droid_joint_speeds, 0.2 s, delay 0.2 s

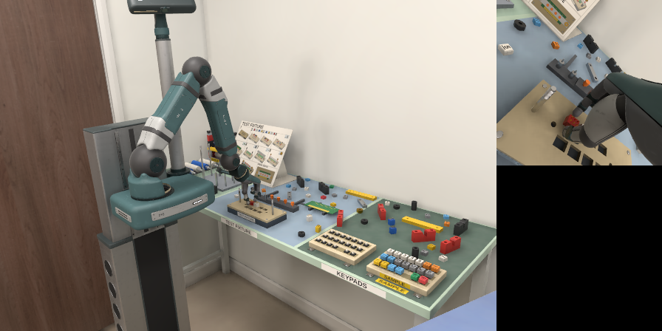R joints -91 34 134 -25 3, 36 449 911, -3 1 -100, 2 100 1, 12, tips 16 26 124, 16 62 125, 6 45 63. Torso joints 711. Base. Camera 1138 -514 1518, -72 62 -30, 67 74 -6

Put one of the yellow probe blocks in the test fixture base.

[0.29, -0.24, -0.06, 0.28, 0.25, 0.91, 0.000, 0.000, 0.000, 0.000, 0.000, 0.000, 0.000, -0.004, 0.012, -0.001, 0.000, 0.000, 0.00]
